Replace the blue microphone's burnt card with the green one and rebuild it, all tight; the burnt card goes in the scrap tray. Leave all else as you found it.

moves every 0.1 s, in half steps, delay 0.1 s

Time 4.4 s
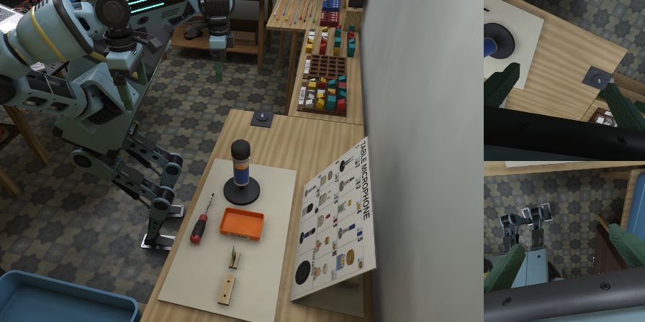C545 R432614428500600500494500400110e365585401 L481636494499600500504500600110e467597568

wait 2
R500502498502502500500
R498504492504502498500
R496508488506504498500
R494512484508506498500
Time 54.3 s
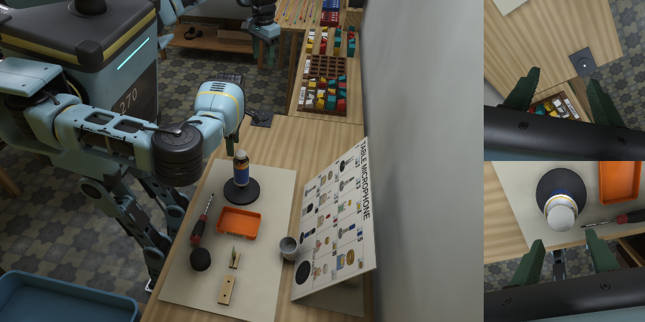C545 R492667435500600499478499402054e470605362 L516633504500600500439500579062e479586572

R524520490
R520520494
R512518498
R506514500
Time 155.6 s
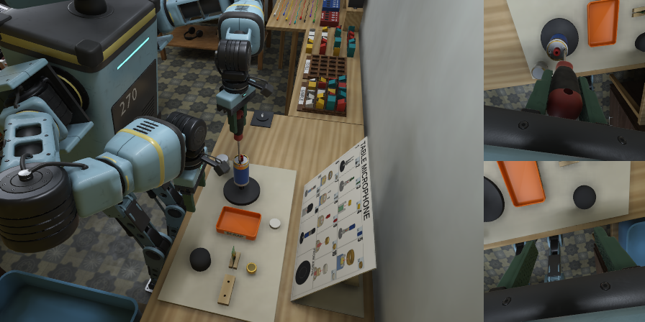C545 R470660381500600500478500402074e431586318 L496644429500600501444501417031e502580505

hold
L500478498
L500456500e494472508
L502448510e492468516
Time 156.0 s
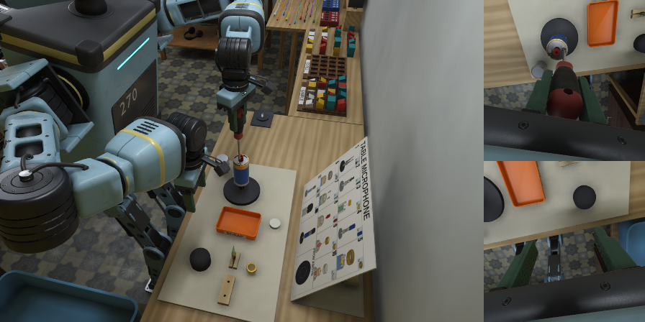C545 R470660381500600500478500402074e431587318 L496641428500600501444501417031e501579505

L502460524e494476526
L508476552
R502502504 L514494580
R510506524 L518500596
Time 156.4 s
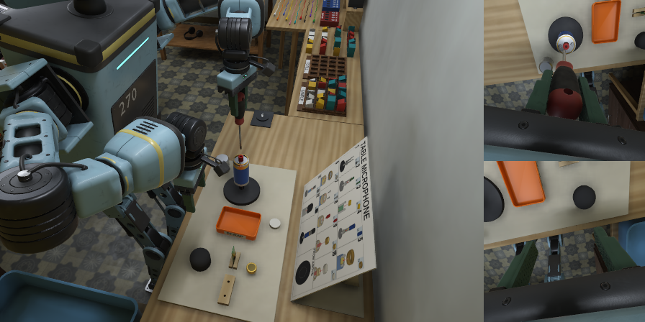C545 R470660381500600500478500402074e431586318 L497634437501600500444501417031e500574512

R520510550 L518500604
R530516574 L520500608
R536520590500502500497 L520500608
R538520598e590502580 L518500606e466510600
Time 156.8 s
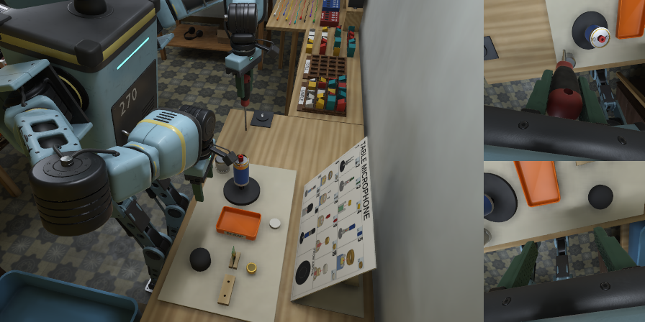C545 R475662394500600500478500402074e441587325 L501633460500600500444500417031e498576534

R538520600e584504586 L518500606e460510598
R538520598500500498500e574512588 L518500606e454516594
R538522598e564518590 L518502606502498500500
R540518598e554518592 L518498604
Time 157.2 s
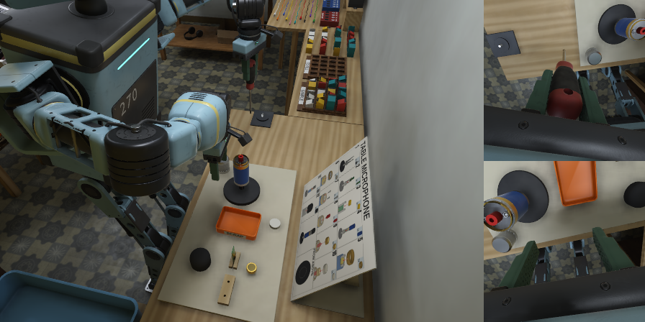C545 R484667415500600500477499403071e460589343 L505634483500600500445500417031e490579556

R536520592e546520588 L516500600
R528516574 L512500580
R520512550 L508500556
R510506524 L506498526
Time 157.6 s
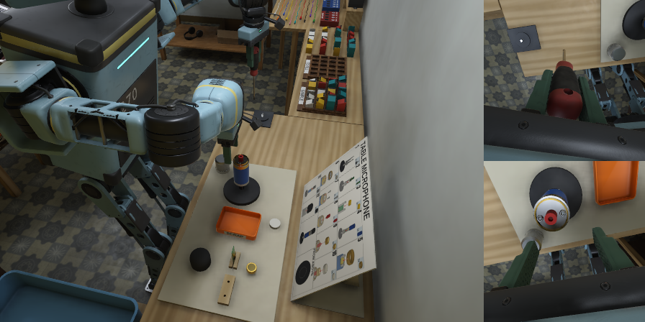C545 R490670434500600500477500403071e470592362 L508634503500600500445500416031e478584572

L502500506
hold
R500500498500502500500
hold
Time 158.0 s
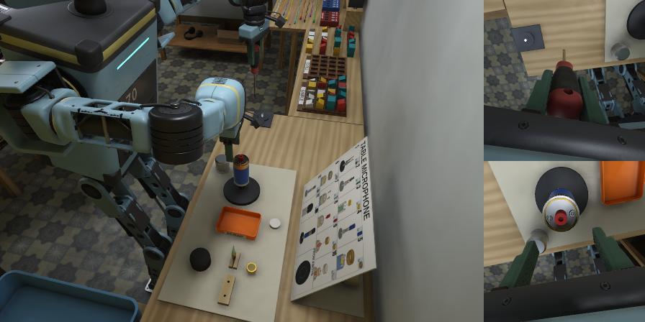C545 R491671436500600500477500403071e471593365 L509633505500600500445500417031e476585575

hold
R516512494
R530526490500502498500
R528540492
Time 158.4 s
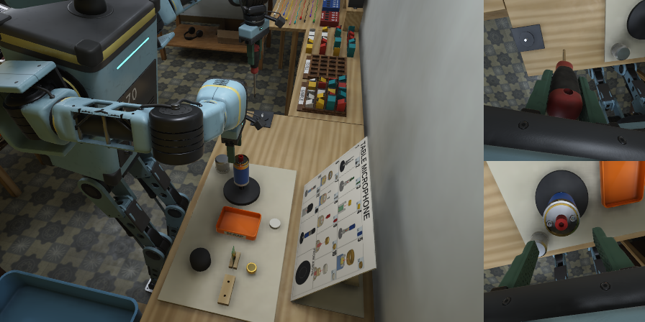C545 R494673435500600500476500403071e471594365 L509633505500600500445500417031e476585574

R518546494
R508538498
R504524500
R502510500
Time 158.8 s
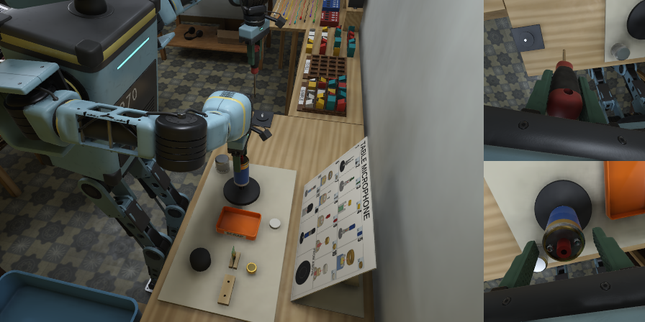C545 R497681434500600500475500403071e472600366 L509634505500600500445500417031e476585574

hold
hold
R500500500500500500460
R500500500500500500460
R500500500500500500460
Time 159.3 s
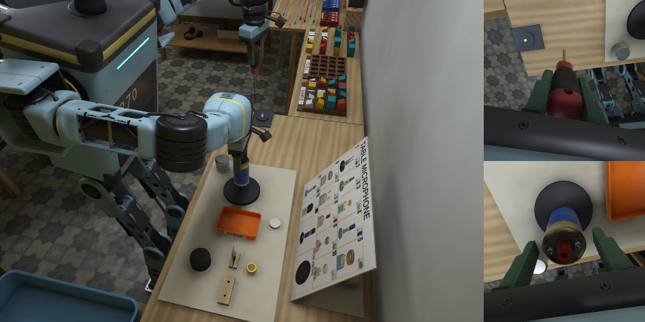C545 R497682434501600500475500403064e472601367 L509634505500600500445500417031e476585574

R500500500500500500460
R500500500500500500490
R500500500500500500490
R500500500500500500490
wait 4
R500496500
R500492500
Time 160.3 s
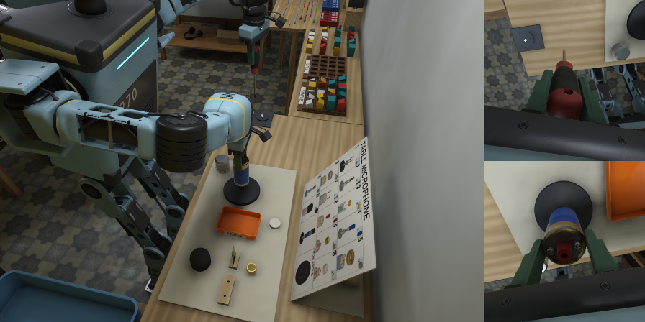C545 R497682434501600500475500403051e472600367 L509634505500600500445500417031e476585574

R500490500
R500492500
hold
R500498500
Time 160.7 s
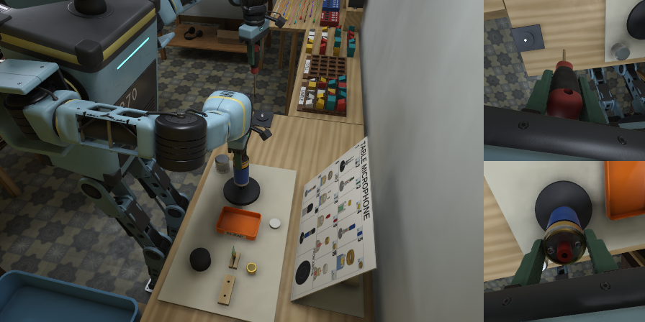C545 R497680434501600500475500403051e472600366 L509634505500600500445500417031e476585574

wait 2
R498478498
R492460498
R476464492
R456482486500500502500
